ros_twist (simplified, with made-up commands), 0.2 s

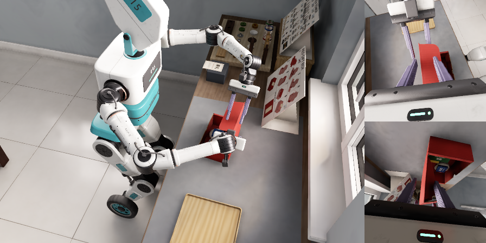R 558 -95 168, 2 74 -67, -100 2 0, 55. L 547 -42 228, -6 -59 -81, -100 6 3, 51. Base. Camera 629 -1070 1298, -20 65 -74, 95 32 2

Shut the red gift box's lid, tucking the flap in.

right_twist: {linear: {x: -0.014, y: -0.063, z: 0.000}, angular: {x: -0.13, y: 0.03, z: -0.06}}
right_gripper: {position: 0.055}
left_twist: {linear: {x: 0.000, y: 0.000, z: 0.000}, angular: {x: 0.00, y: 0.00, z: 0.00}}
left_gripper: {position: 0.050}
cmd_vel: {linear: {x: 0.000, y: 0.000}, angular: {z: 0.00}}
